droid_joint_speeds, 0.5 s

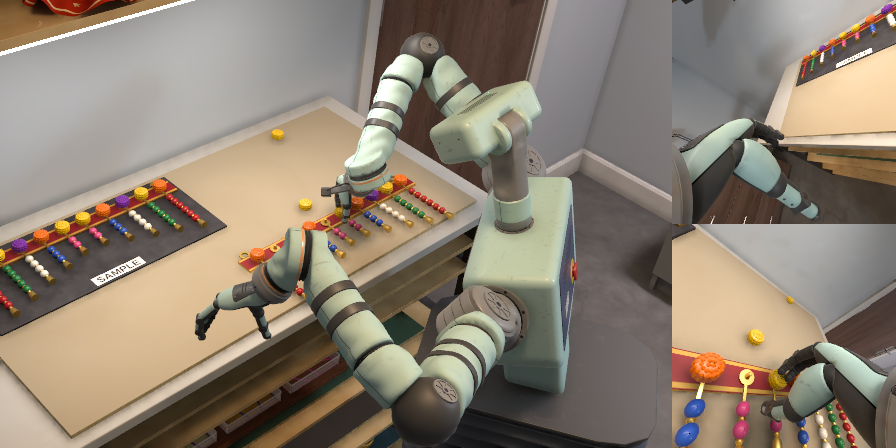R joints 135 57 -108 129 -128 118 -63, 441 -172 48, 2 -2 -100, 44 -90 2, 38, tips 13 14 105, 18 65 105, 3 65 104. L joints 137 111 -96 123 115 -98 87, 473 375 181, 0 0 -100, -96 -29 0, 81, tips 13 10 103, 18 -89 104, 3 -90 105. Torso joints 132. Base. Camera 112 1371 1227, 17 -77 -61, -96 -28 9

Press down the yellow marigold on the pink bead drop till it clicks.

[0.08, 0.03, 0.01, 0.00, 0.05, 0.03, -0.07, 0.53, 0.000, 0.000, 0.000, 0.000, 0.000, 0.000, 0.000, 0.002, 0.002, 0.01, 0.01, 0.00, 0.01, 0.01, -0.01, 0.00, 0.00, 0.000, 0.000, 0.000, 0.000, 0.000, 0.000, 0.000, 0.000, 0.000, -0.001, 0.000, 0.000, 0.000]
